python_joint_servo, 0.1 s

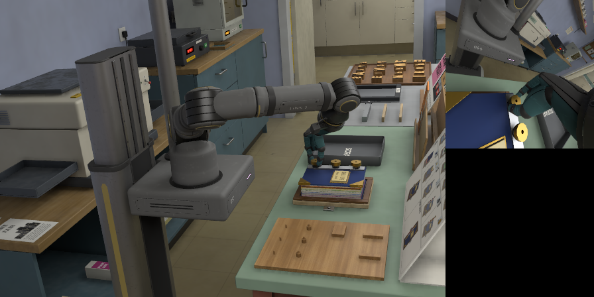R joints -116 -67 -92 95 -31 95 -105, 398 -5 71, 0 1 -100, -70 71 0, 9, tips 14 25 105, 13 55 105, 5 38 53. Torso joints 503. Base. Camera 635 -1274 588, -34 88 -34, 94 32 -10
arm.servo_j([-2.026, -1.163, -1.610, 1.659, -0.537, 1.666, -1.824])
arm.gripper.move(0.009)
arm.move_thumb(0.014, 0.025, 0.105)
arm.move_index(0.013, 0.055, 0.105)
arm.move_middle(0.005, 0.038, 0.053)
torso.move(0.503)
base.move(0.000, 0.000, 0.000)

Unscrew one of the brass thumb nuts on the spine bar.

arm.servo_j([-2.150, -1.133, -1.655, 1.587, -0.576, 1.819, -2.072])
arm.gripper.move(0.000)
arm.move_thumb(0.014, 0.038, 0.101)
arm.move_index(0.015, 0.041, 0.101)
arm.move_middle(0.005, 0.037, 0.054)
